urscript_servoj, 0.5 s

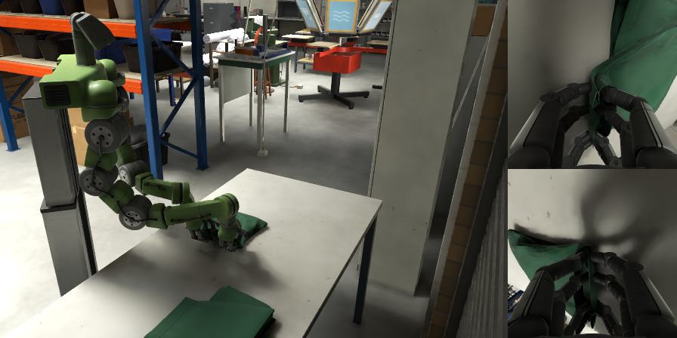R joints 18 -18 45 75 164 121 -101, 473 -216 791, 19 39 -90, -66 -63 -41, 0, tips 18 -11 144, 18 5 143, -18 7 144, -18 -8 144. L joints -60 -2 37 66 15 -120 -41, 392 -131 790, 39 17 -90, 66 63 41, 0, tips 18 10 144, 18 -6 143, -18 -7 143, -18 9 144. Torso joints 695. Base. Camera 159 -1513 1702, 27 87 -41, 96 -29 1
servoj([0.3189, -0.3149, 0.7941, 1.3067, 2.8620, 2.1101, -1.7565]) # right
rq_move(255) # right
set_thumb([0.018, -0.011, 0.144]) # right
set_index([0.018, 0.005, 0.143]) # right
set_middle([-0.018, 0.007, 0.144]) # right
set_ring([-0.018, -0.008, 0.144]) # right
servoj([-1.0494, -0.0317, 0.6387, 1.1551, 0.2698, -2.0911, -0.7238]) # left
rq_move(254) # left
set_thumb([0.018, 0.010, 0.144]) # left
set_index([0.018, -0.006, 0.143]) # left
set_middle([-0.018, -0.007, 0.143]) # left
set_ring([-0.018, 0.009, 0.144]) # left
set_torso([0.695])
set_base([0.000, 0.000, 0.0000])

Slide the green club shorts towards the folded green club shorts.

servoj([0.3053, -0.3125, 0.8141, 1.2993, 2.8129, 2.1465, -1.7597]) # right
rq_move(191) # right
set_thumb([0.019, -0.023, 0.147]) # right
set_index([0.018, 0.022, 0.146]) # right
set_middle([-0.018, 0.022, 0.146]) # right
set_ring([-0.018, -0.022, 0.147]) # right
servoj([-1.0353, -0.0477, 0.6568, 1.1730, 0.3050, -2.0971, -0.7308]) # left
rq_move(192) # left
set_thumb([0.018, 0.022, 0.147]) # left
set_index([0.018, -0.023, 0.147]) # left
set_middle([-0.018, -0.023, 0.147]) # left
set_ring([-0.018, 0.022, 0.147]) # left
set_base([0.000, 0.000, -0.0001])
